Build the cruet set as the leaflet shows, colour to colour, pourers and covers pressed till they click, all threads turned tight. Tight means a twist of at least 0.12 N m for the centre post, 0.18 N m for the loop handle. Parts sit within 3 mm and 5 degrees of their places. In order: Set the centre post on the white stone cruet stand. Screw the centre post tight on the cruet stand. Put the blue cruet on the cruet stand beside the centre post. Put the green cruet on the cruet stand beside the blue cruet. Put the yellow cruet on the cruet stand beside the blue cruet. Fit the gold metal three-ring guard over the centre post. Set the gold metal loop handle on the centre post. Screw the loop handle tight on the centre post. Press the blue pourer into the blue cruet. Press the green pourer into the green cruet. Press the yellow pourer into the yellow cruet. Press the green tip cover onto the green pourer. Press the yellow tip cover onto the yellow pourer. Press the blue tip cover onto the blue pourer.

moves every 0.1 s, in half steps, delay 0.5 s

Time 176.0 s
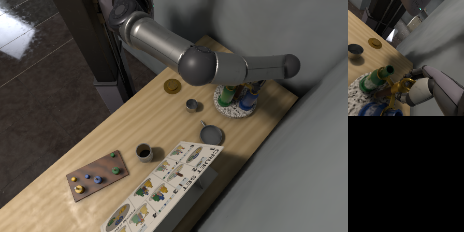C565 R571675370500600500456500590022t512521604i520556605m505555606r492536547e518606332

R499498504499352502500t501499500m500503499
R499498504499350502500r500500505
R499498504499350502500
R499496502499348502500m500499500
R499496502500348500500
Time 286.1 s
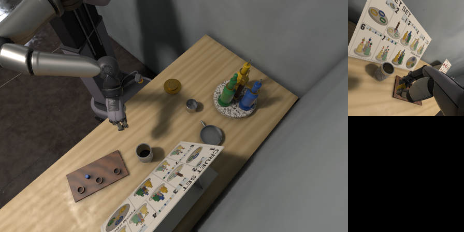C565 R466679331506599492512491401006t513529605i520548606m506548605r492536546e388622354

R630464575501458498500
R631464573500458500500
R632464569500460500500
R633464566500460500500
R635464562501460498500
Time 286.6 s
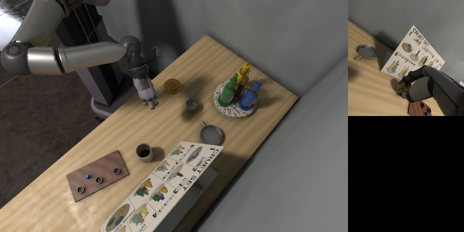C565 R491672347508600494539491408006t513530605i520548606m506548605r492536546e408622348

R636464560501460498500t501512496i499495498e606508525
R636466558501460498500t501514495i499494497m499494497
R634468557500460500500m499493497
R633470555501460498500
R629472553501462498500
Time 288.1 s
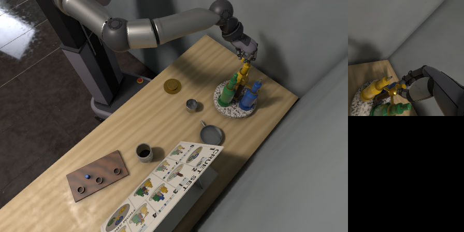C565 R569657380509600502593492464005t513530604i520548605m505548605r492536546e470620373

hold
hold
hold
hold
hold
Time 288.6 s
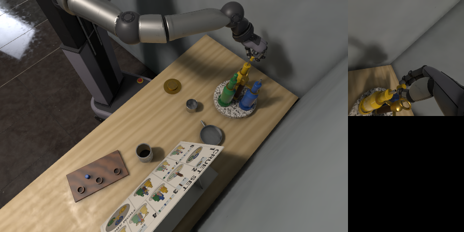C565 R574659382510599502594491467005t513530604i520548605m505548605r492536546e473621377

R495496502
hold
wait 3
R497502507495500502500
R494508511492500505500
R493514512492500505500
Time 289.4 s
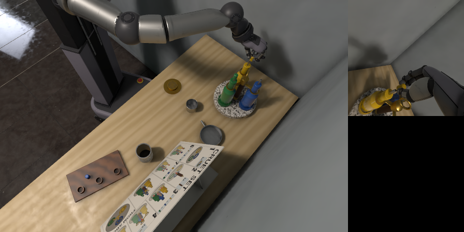C565 R574659382510599502594491467005t513530604i520548605m505548605r492536546e473621376

R495518509
R498516506
hold
hold
hold
R497498503
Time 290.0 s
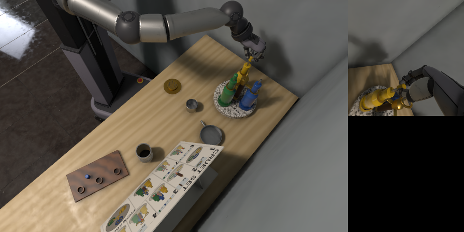C565 R573661383508600498594492468005t513530604i520548605m505548605r492536546e473621377

hold
hold
R499504502t500516494i498493498m500492496
R499510502t501522490i498490496m500489494
R499514502
R501516503t502522490i498489496m499488494
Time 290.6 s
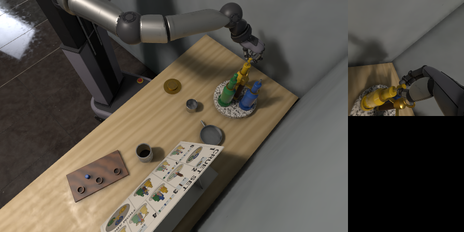C565 R573663383507600498594492468005t513530604i520548605m505548605r492536546e473622377

R501516503
R501520503m498487493
R502524501
R502526501
R503526499
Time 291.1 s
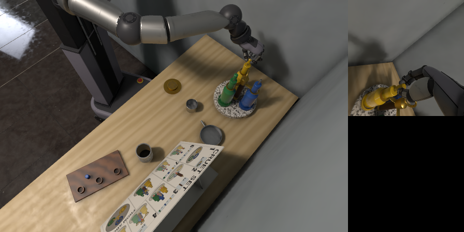C565 R573664383508600498594492468005t513531604i521548605m506549605r492536546e473622377

R503522499
R503512499
R500500500
R499490502
R497482501
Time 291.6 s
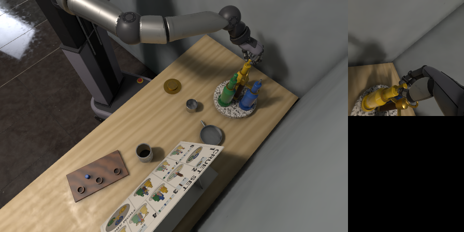C565 R573665383509600498594491468003t512532603i521548605m503548605r492536546e474623378

R497482501
R497484503
Rt501518493m502490496
Rt501514495i498491497m502492497
Rm501492496
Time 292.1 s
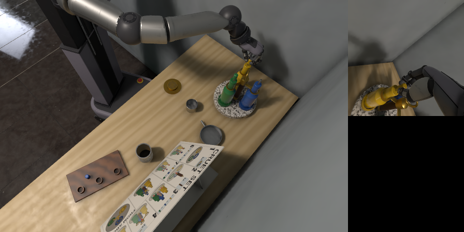C565 R573665383507600498594492468003t513532604i521548605m503548605r492536546e473622377

hold
Rt501516494i497492497
R499500504
R499506502t501515494i498493497m500492496
R499508502t501507498i499496499m500496499
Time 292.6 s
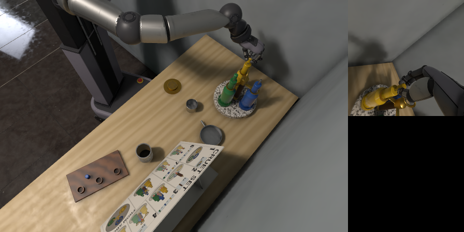C565 R573663383507600498594492468005t512531604i521547605m505548606r492536546e473621377

Rt500499500i501500500m500501500
Rt500498500i500501500m500502500
R497500503t500497500i500502500m500503500
Rt500497500i500504500m500504500
Rt500495500i500506500m500505500r500499503
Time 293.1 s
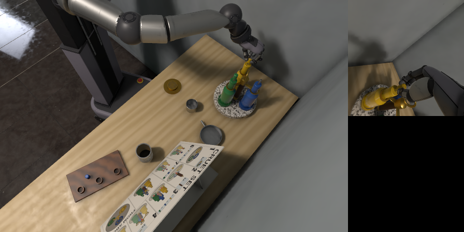C565 R573664383507600498594492468005t512531604i521548605m505548605r492536546e473622377

Rt500497500m500503500r500498505
Ri499503500r500498507
hold
Rr500500504
hold
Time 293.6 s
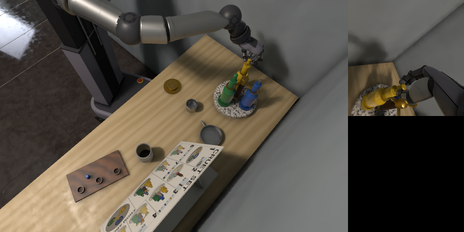C565 R573665383507600498594492468014t512526604i521552606m505553606r492536547e473622377

hold
R499482504r500500501
R495466502
R489448500
R478440491500504500500t500499500
R452444475500508500500
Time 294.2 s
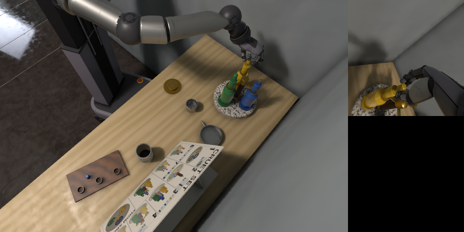C565 R573665383507600498594492468018t512524604i520555606m505555606r492534555e473622377

R423456454500514500500m500501499e438482432
R399476438500518500500e414494416
R386494429500520500500i500501500m500501500e404506414
R380510427502520501500
R378520426502520501500t500499500m500501500
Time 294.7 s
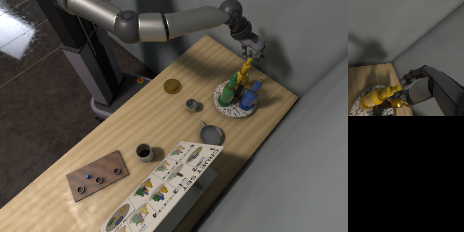C565 R571657382507600498594492467018t512524604i520555606m505555606r492534555e471618374

R378528426502520501500
R378534428500520500500i500501500
R378536426500520500500
R380538427502522501500m500501500
R380538427502522501500
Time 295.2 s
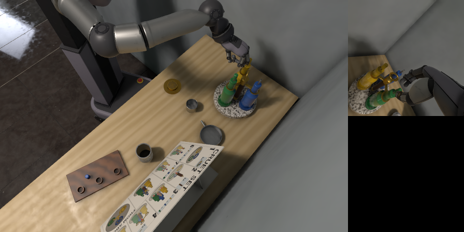C565 R551654370508600497589492456020t512523604i520556606m505556605r492534555e452618358

R382538427502522501500t501499500
R380538427500520500500
R382538427500520500500i500501499
R382540427500520500500t500499500
R382538427500520500500i500501500m500501500
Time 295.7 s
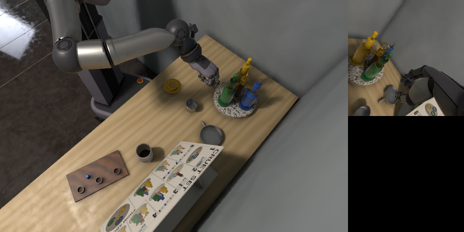C565 R527661354508600497582492443022t512522604i520557606m505557605r492534555e429620349

R382538427500520500500
R382538427500522500500t500499500i500501500
R382538427502522501500
R383538426500522500500t500499500i500501500m500501500
R383538426500520500500
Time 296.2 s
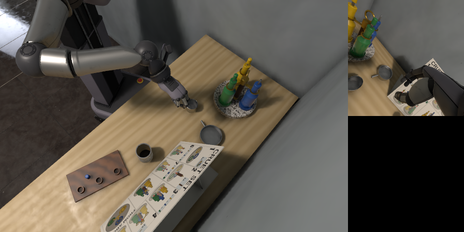C565 R504669340508600496573492432023t513521604i520557605m505557605r492534555e405621349

R383538426500520500500t500499500
R381540425500520500500
R381538425500520500500t500499500i500501500m500501500
R382540427500522500500
R382540427501522498500t500499500e461486530
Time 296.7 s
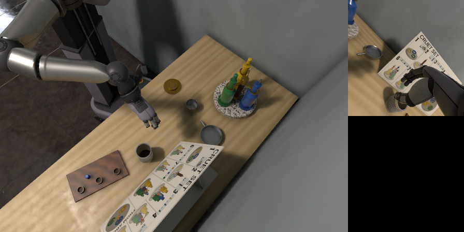C565 R480677325508600496562492422026t513520604i520559605m505558605r492534555e386621355

R385542426501522498500
R385544426500520500500t500499500m500501500
R387546427500520500500
R390550428500520500500t500499500i500501500
R401552435498520499500
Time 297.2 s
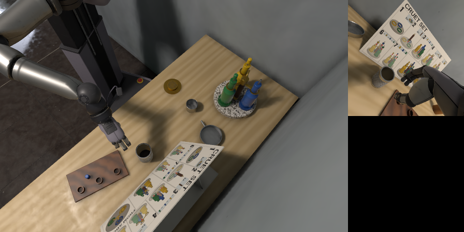C565 R456685310508600495551492414028t513519604i520560605m505560605r492534555e374620362

R417552443498518499500
R440548460
R463540473
R483526487
R493514495
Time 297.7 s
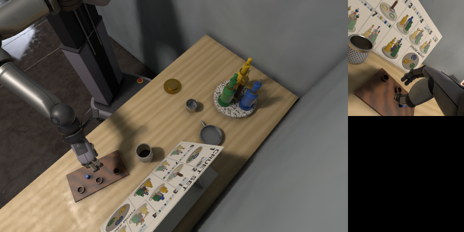C565 R434695295508600495538492408029t512519604i520560605m505561605r492534555e372619364

hold
hold
hold
hold
hold
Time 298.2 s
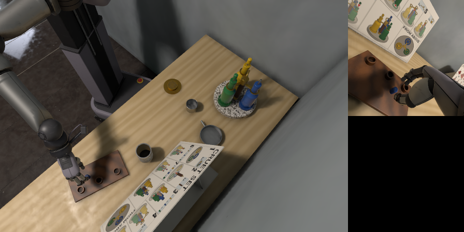C565 R423703288508600494532492406030t512518604i520561605m505561605r492534555e374621362

R504500501
R506500502
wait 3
R503508499t500501500i500499500
R503520497t500502500i500497500m500497500
R505528498t501504500i500498500m500498500
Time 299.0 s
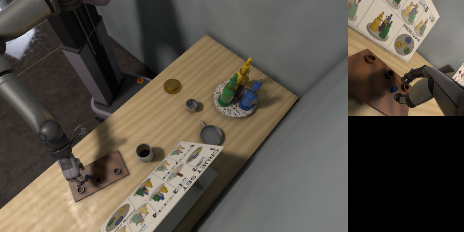C565 R424704288508599493532491406030t512518604i520561605m505561605r492534555e374621362

R505530498500502500500t500503500i500497500m500497500
R505528498m500499500
R504524500t500507499i499496499m500497499r500500498
R502516501t500502500i500499500m500499500r500500499
Rt501506498i500496499m500497499r500500499
Rt501500500i500499500m500499500r500500501
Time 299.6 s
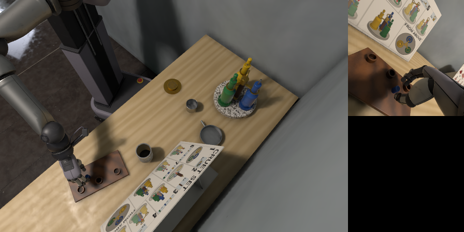C565 R424707287508600494532491406025t513521604i520559605m505559605r492534555e376623361

Rt500501501i500497501m500497501
Ri500497501m500497501
Rt499502500i500496500m500496500
Rt499504500i500493500m500495500
Rt500505500i500494500m500495500
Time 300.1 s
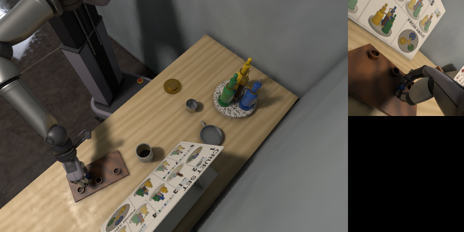C565 R424711287508600494531492405016t513526603i520555605m505556604r492534554e378624360

Ri500494500m500495500
Rt501503499i499497499m500499499
Rt501508497i499496498m500497498r500500499
Rt501514495i498494497m500495497r500500497
Rt501515495i499493497m500494497
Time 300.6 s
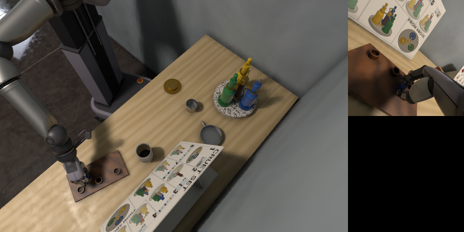C565 R424711287508600494531491405010t512528604i520549606m505551605r492534555e378624360

Ri499492497m500493497
Rt502514495r500500498
Ri498493498r500500498
Rr500500498
hold
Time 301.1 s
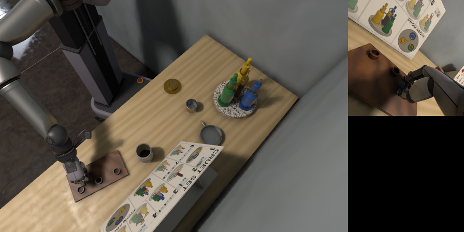C565 R424711287508600494531492405007t512529604i520547605m505550605r492534553e378624360

Ri498493497r500500498
Rt502509497i499495498m499495498
Rr500501498
hold
Rt501507498i499496499m500496499
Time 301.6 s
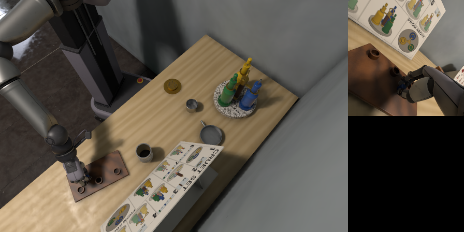C565 R424711287508600494531491405006t512530604i520547606m506550605r492534550e378624360

Rt500502500i499499500m500499500
Rt500499500i500501500m500501500r500499501
Rt500498500i500502500m500502500
Rt500497500i500503500m500503500
Rt500496500i500504500m500504500
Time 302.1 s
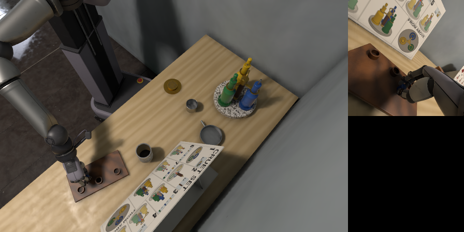C565 R424711287508600494531491405006t512529604i521547606m505550605r492535548e378624360

Rt500497500i500505500r500500501
Ri500505500r500500503
Rt501500500r500500505
Rt501500500
Rr500500503
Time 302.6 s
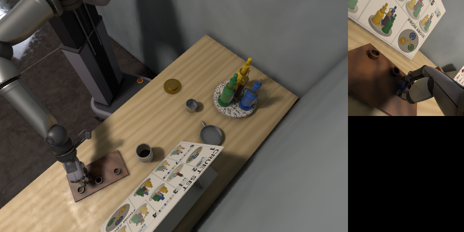C565 R424711287508600494531491405012t512526604i520550606m505552606r492534549e378624360

Rr500500502
R499498502t500504500i499493499m500495499
Rt500505500
Rt500505500i500493500m500495500
R500500500t500505500i500495500m500496500
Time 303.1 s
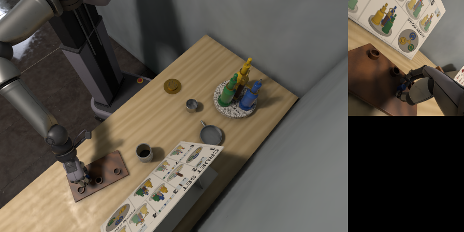C565 R424711287508600494531491405018t513524604i520555606m505555606r492534554e378624360

Rt500499500i500498500m500495500
Rt500504499i499498499m500499499
Rt501510497i499496498m500497498r500500498
Rt501515495i499495498m500497498
Rt501513496m500496498r500500497
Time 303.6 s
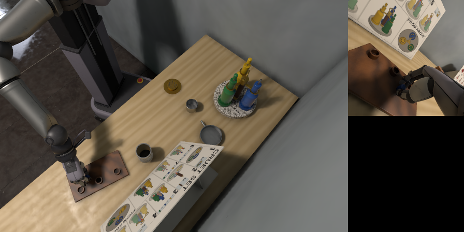C565 R424711287508599494531491405009t513528605i520548606m505550606r492534555e378624360

R501498503t501512496i499493498m500494498
Rm500494497r500500498
Rt502512496r500500498
Rr500500498
Rt502513495r500500498
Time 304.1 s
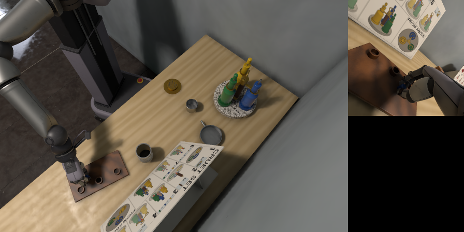C565 R424711287508600494531492405006t512530604i520548605m505549605r492534553e378624360

Ri498493497r500500498
Rm499494497r500501498
hold
hold
R504482501
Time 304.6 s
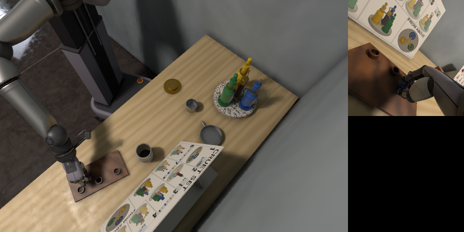C565 R424711287508600494531491405006t512530604i521547606m505549605r492534550e378624360

R507466505500498500500r500501499
R524446516500494500500
R546434530500490500500
R572428547500486500500
R593426559500482500500
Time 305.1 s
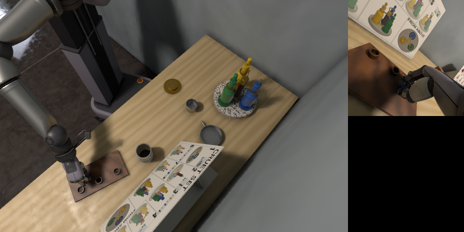C565 R424711287508600494531491405005t512530604i520547605m505549605r492535548e377624360

R605428568500480500500
R612430572500478500500
R613434573500478500500
R615436574500478500500
R617438574500478500500
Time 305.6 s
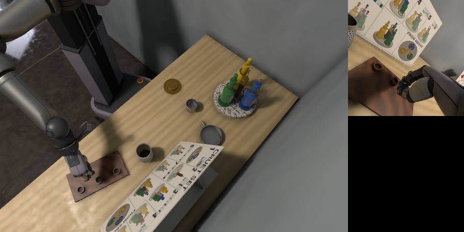C565 R433699293508599494538491408005t512530604i520547605m504549605r492536547e374620362

R617438574500478500500
R615438574500478500500
R615438574500478500500
R615438576500478500500
R615438576500478500500
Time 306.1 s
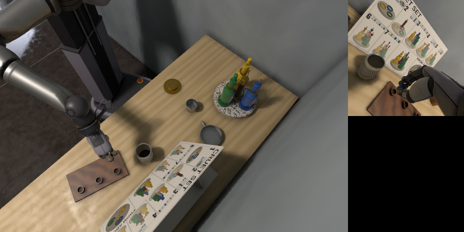C565 R456686306509599495551491414005t512530604i520547605m504549605r492536547e376619360

R617438576500478500500
R617438574500478500500
R615438574500478500500
R615438574500478500500
R615436576501478498500
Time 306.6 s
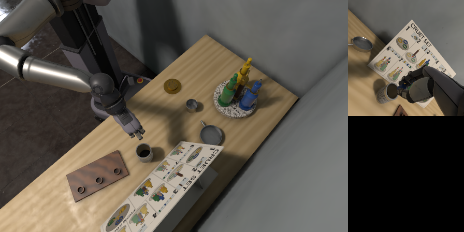C565 R479674321509600497563491423005t512530604i520547605m504549605r492536547e386621355

R615436576501478498500
R615438576500478500500
R613438575500478500500
R604442569500480500500t503513496i498492497e605490506
R592448563500484500500
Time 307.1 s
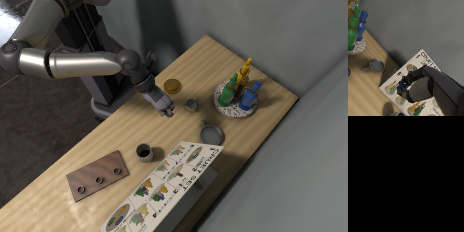C565 R502662335510600498574492433005t512530604i520547605m504549605r492536547e404621349

R571458548499488497500
R552470537
R530480522
R515488512500498500500
hold
